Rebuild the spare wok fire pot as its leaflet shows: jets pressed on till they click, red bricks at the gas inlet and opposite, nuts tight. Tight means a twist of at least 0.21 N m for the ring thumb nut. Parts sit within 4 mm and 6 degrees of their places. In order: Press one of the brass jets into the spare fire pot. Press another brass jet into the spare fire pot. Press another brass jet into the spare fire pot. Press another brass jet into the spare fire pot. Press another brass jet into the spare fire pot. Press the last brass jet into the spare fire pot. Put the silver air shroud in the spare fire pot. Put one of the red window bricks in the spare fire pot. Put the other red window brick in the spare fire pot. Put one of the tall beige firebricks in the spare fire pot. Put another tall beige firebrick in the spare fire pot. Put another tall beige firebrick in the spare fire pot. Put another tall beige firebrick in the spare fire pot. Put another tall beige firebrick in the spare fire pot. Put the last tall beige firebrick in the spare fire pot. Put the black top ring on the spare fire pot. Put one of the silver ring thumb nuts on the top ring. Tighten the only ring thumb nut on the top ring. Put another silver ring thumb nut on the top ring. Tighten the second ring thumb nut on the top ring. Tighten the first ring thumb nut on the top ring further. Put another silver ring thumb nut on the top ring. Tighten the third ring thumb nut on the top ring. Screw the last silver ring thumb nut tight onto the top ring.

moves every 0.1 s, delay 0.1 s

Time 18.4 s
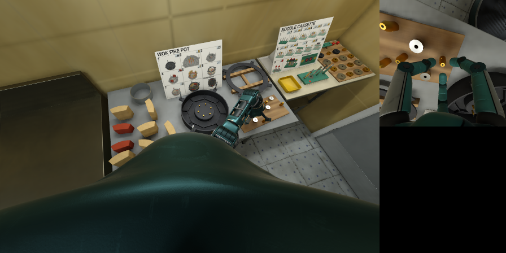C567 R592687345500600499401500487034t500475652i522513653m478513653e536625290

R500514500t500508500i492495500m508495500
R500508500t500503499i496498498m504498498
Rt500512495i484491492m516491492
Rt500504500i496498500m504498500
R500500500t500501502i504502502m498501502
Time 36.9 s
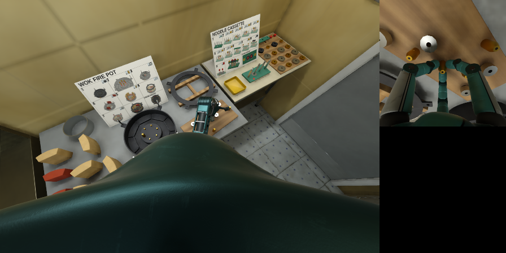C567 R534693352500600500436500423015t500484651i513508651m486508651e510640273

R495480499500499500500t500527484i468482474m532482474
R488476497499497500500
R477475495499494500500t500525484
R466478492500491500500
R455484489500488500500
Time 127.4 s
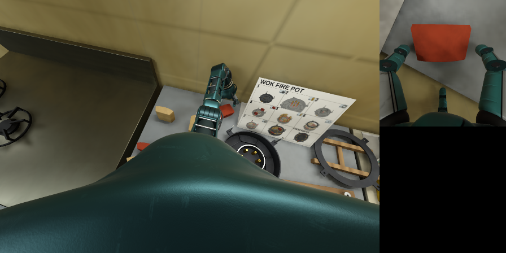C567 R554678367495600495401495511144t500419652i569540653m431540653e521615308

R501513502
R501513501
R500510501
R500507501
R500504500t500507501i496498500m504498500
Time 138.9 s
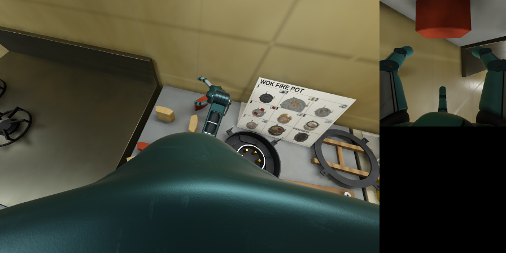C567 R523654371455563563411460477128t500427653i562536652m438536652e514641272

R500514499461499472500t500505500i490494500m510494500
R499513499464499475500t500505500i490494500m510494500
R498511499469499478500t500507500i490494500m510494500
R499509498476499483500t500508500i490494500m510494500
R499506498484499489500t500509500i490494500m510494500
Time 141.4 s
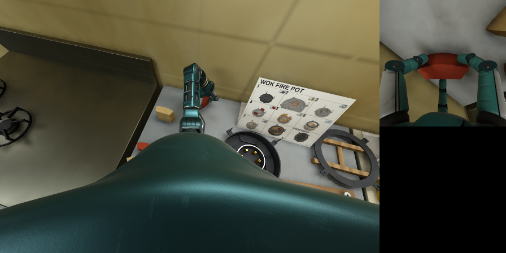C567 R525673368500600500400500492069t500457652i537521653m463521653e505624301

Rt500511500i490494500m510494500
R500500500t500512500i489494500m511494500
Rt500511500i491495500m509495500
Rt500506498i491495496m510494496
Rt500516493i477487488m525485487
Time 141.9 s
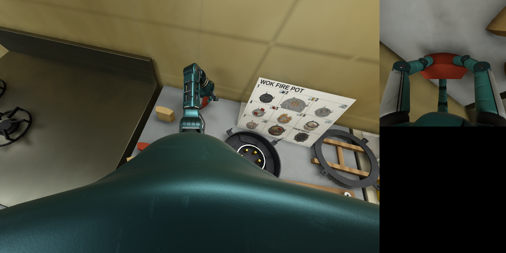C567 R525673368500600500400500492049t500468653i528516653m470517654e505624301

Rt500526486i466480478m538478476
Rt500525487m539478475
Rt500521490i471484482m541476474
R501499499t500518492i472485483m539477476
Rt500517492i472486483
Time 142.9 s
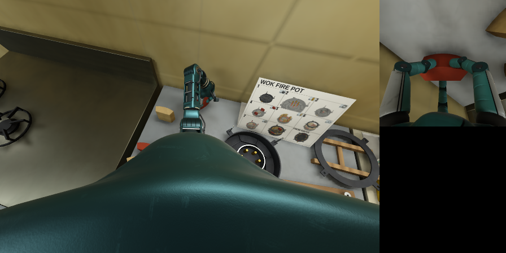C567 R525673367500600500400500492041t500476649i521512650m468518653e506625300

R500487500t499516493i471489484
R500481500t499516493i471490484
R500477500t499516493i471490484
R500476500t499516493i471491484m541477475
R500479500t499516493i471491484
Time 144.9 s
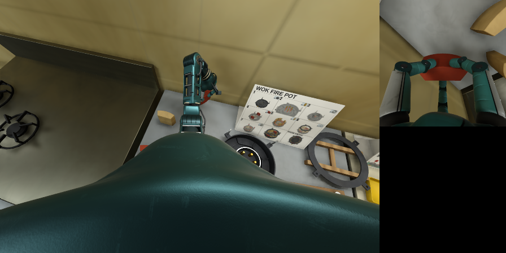C567 R525659367501600500400501492041t500475649i522512650m468518653e506624303

R500476500t499513494i471498486m541477473e500477501
R500476499t499512495i471498487e500478500
R499477499t499512495i471499487m541477473e500478500
R499476499t498512495i471499487m541477473e500478500
R500476500t498512495i472499487m541477473e500477501
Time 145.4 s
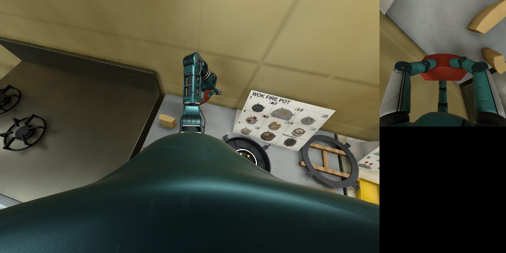C567 R525659367501600500400501492041t500475650i522512650m468518653e506624303

R500476500t498512495i472500487m541477473e501477501
R500477500t498512495i472500487m541477473e500478500
R500478499t498512495i472500488m541477473e500479500
R500482499t498512495i472500488m541477473e500480499
R500489499t498512495i472500488m541477473e500486498
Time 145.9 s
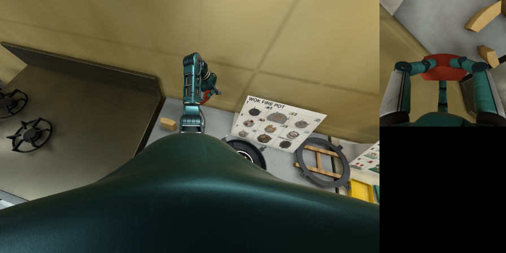C567 R525659367501600500400501492041t500475650i522512650m468518652e506624303

Rt498512495i472500488m541477473
Rt498512495i472500488m541477473
Rt498512495i472500488m541477473
Rt498512495i472500488m541477473
Rt498512495i472500488
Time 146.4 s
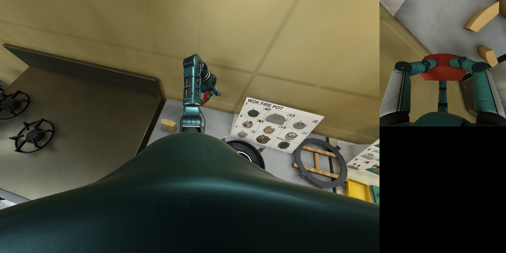C567 R525661367501600500400501492041t500475650i522512650m468518652e506623302

R501498497t498512495i472500488
R503499493501502500500t498512495i472500488m541477472
R506501486502504500500t498512495i472500488m541477472
R510502479503505500500t498512495i472500488m541477472
R515504471504507500500t498512495i472500488m541477473
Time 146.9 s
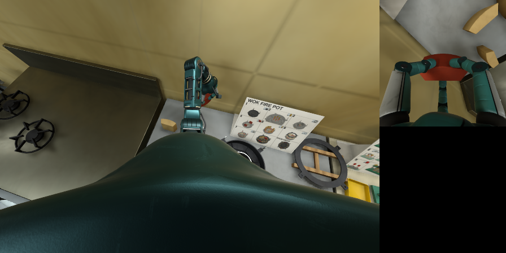C567 R527661363501600502400501495041t500475650i522512650m468518652e506625300

R520506463506510500500t498512495i472500488m541477473
R522508455505511500500t498512495i472500488m541477473
R523508450503511500500t498512495i472500488m541477473
R522508447501511500500t498512495i472500488
R523509446501511500500t498512495i472500488m541477472
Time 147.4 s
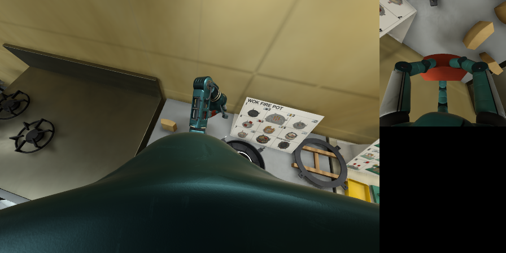C567 R538666342502600509401501513041t500475650i522512650m468518652e509636283

R523509446500511500500t498512495i472500488m541477472
R523509445500512500500t498511495i472500488m541477472
R523509445500512500500t498512495i472500488m541477472
R523509445500511500500t498512495i472500488m541477472
R522508444499511500500t498511495i473500488m541477472
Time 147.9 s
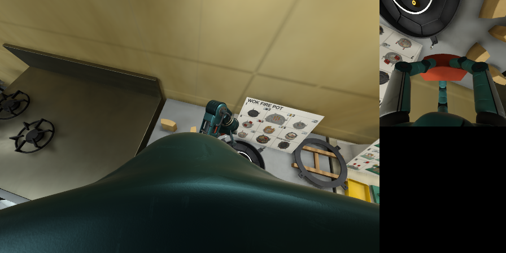C567 R550671314503599510406500533041t500475650i522512650m468518652e510644261

R521508442499511500500t498511495i473500488m541477472
R521509441498511500500t498511495i473500488m541477472
R520510440497511501500t498511495i473500488m541477472
R519509439497512501500t498511495i473500488m541477472
R517509440497512502500t498511495i473500488m541477472
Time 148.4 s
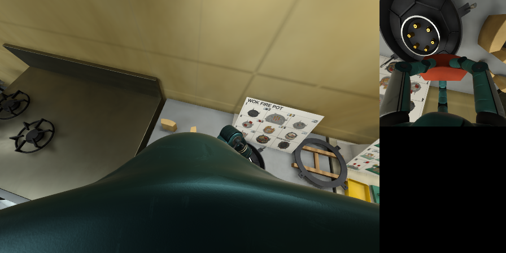C567 R561677283503600507414499551041t500475650i522512650m468518652e504645245

R517510441497511502500t498511495i473500488m541477472
R517511444498511502500t498511495i473500488m541477472
R517513449499510501500t498511495i473500488m541477472
R515517458499508500500t498511495i473500488m541477472
R512522469499506499500t498511495i473500489m542477472
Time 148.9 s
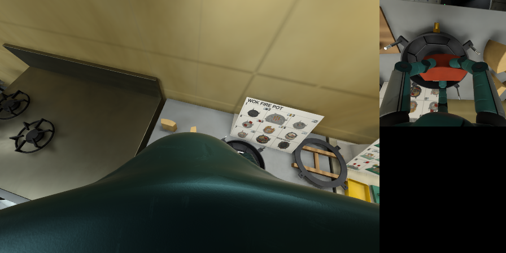C567 R569683255500600504426497567041t500475650i521512650m468518652e497645242

R508523480499504499500t498511495i473501489m542477472
R505521489t498511495i473501489m542477472
R502516497500501500500t498511495i473501489m542477472
R501510500t498511495i473501489m542477472
Rt498511495i473501489m542477472
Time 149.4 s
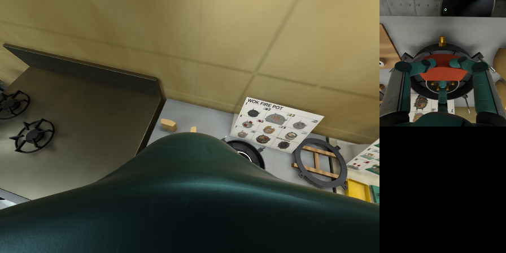C567 R572694247500600504430497571041t500475650i521512650m468518652e496645243

R500499500t498511495i473501489m542477472
Rt498511495i473501489m542477472
Rt498511495i473501489m542477472
R500498500500500499500t498511495i473501489m542477472
Rt498511495i473501489m542477472
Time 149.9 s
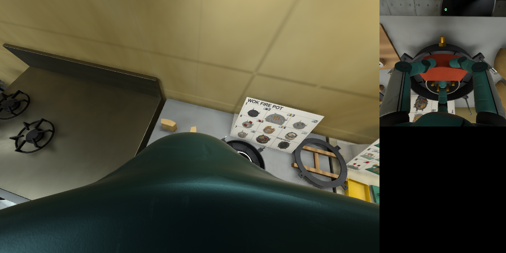C567 R572695247501600504430498571041t500475650i521512650m468518652e496645243

Rt498511495i473501489m542477472
Rt498511495i473501489m542477472
Rt498511495i473501489m542477472
Rt498511495i473501489m541477472
R500500500t498511495i473501489m541477472
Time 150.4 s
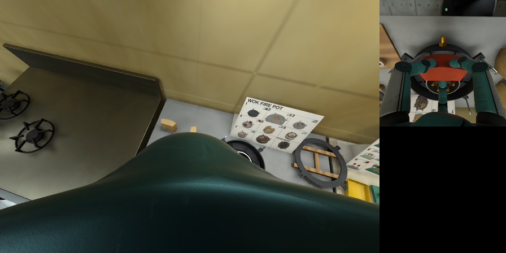C567 R572694247501600504430498571041t500475650i521512650m468518652e495645243

R500501500t498511495i473501489m541477472
R499505500499500500500t498511495i473501489m541477472
R499512500t498512495i473501489m541477472
R499519500t498512495i473501489m541477472
R500524500t498511495i473501489m541477472
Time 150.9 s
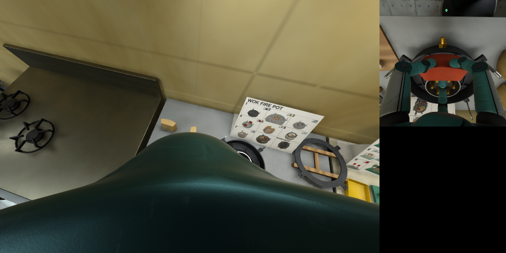C567 R572699247501600502430499571041t500475650i521512650m468518652e495645243

R500524500t498511495i473501489m541477472
R500520500t498512495i473501489m541477472
R500514500t498512495i473501489m541477472
R499508500t498512495i473501489m541477472
R500503500t498512495i473501489m541477472
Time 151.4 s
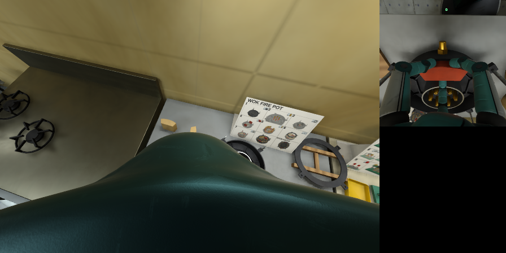C567 R572710247501600502430499571041t500475650i521512650m468518652e495645243

Rt498512495i473501489m541477472
R500499500t498511495i473501489m541477472
Rt498511495i473501489m541477472
Rt498512495i473501489m541477472
Rt498511495i473501489m541477472
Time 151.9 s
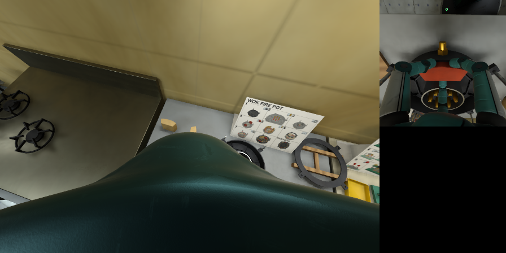C567 R572710247501600502430499571041t500475650i521512650m468518652e495645243

Rt498511495i473501489m541477472
R500500500t499506498i485500495m526486489
R500499500t500501500i498500500m503498500
Rt500499500i501500500m499500500
R500498500t500498500i501501500
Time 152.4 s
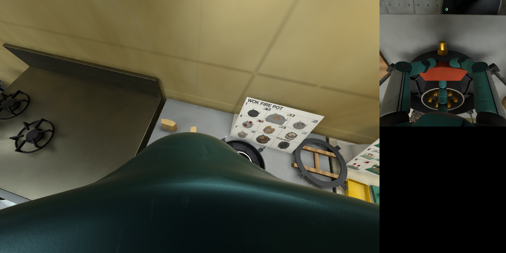C567 R573710247501600502430499571043t500475650i522513650m466519653e496645243

R500496500t500498500i502501500m500500499
R500492500t500497500i502501500m499500500
R500485501t500491501i509505501m496502500
R503476501t500490502i510506501m496502500
R507468503500499500500t500492502i508505501m498501500
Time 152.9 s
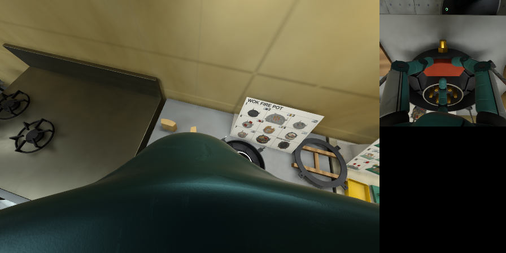C567 R573706247501600503430499571055t500467651i528516651m463521652e495645243

R512463506500497500500t500496501i504502501m501500500
R513464511499494500500t500493500i506503501m497501500
R511469517499491500500m498501500
R502478523500487501500t500495500m499501500
R491486530500483501500i502501500
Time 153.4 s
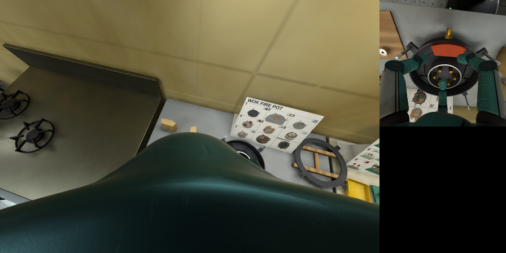C567 R578688253502600502423500564071t500457652i537522652m461523652e501645244

R478493536500479500500
R466498542501477498500
R455500546502477498500
R445501548503478498500
R439501547504479498500
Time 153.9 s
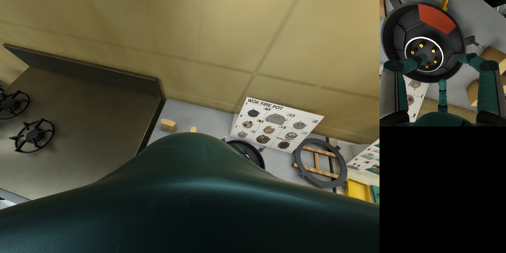C567 R565686271503600502406502534073t500455652i538522652m461523652e495645238

R435502541505481500500
R433502535505483501500
R431502530504484502500
R429502523504485503500
R427503518503485504500
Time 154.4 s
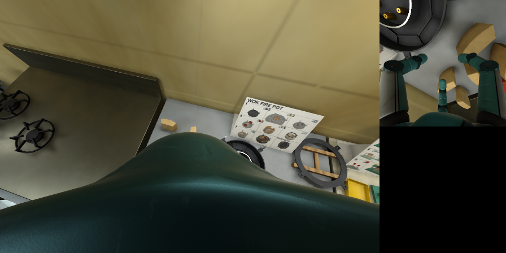C567 R532686292503600509400503501073t500455652i538522652m461523652e500643223

R426503513502484504500
R423503507501482504500
R419503501500480505500
R422503497500478504500
R429503494499476503500
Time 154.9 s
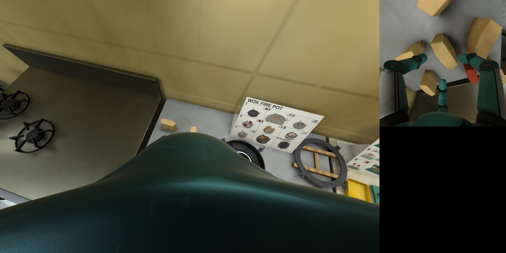C567 R488687297494599512406499467073t500455652i538522652m461523652e513644231

R440503492499476502500
R451502493499476501500
R462502494500475500500
R471501494500475499500
R478501495499475497500
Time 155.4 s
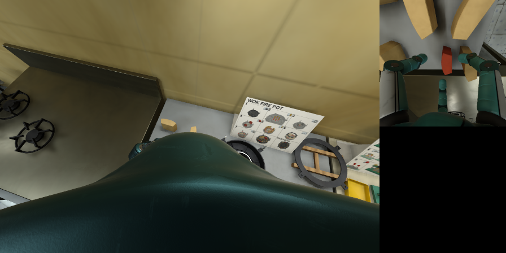C567 R462689293491599507429499430073t500455652i538522652m461523652e509645241

R481502497498476495500
R482504499498477495500
R480506501498478495500
R481510503498481496500
R484515504498485497500
